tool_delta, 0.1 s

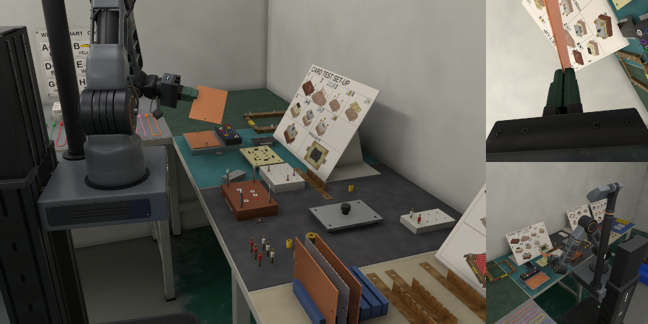R -158 343 1321, 98 20 -2, -17 89 42, 0. Base. Camera 557, 0 40 92, 100 1 0

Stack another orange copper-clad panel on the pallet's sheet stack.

R476525485499488485499 B500500500
